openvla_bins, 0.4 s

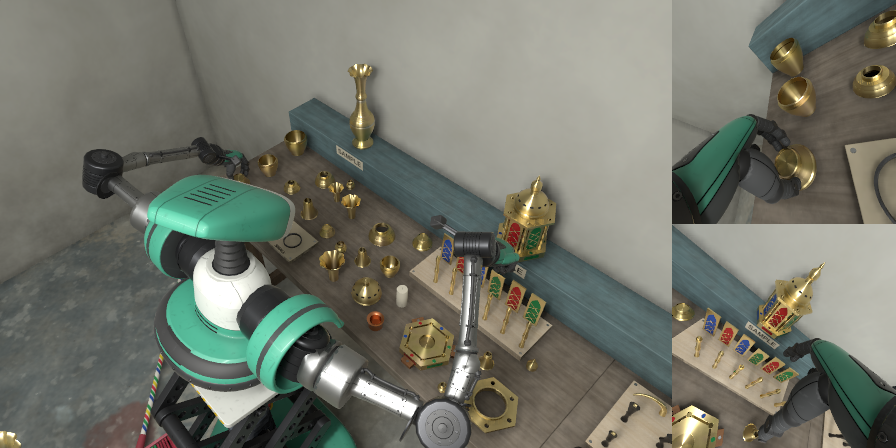R 338 110 1185, 6 69 73, 73 -52 44, 96, tips 15 -12 123, 23 106 124, 6 106 125, -10 40 66, -21 39 60. L -332 -160 1795, 7 68 73, -42 68 -59, 47, tips 15 -15 124, 24 -78 126, 7 -78 125, -10 -40 66, -22 -39 60. Base. Camera 1208, -7 -68 -73

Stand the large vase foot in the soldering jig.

128 128 128 128 128 128 255 128 128 128 128 128 128 128 128 128 128 128 128 128 128 128 128 128 128 128 128 128 102 128 128 128 128 133 128 128 129 128 128 128 128 128 128 128 128 128 128
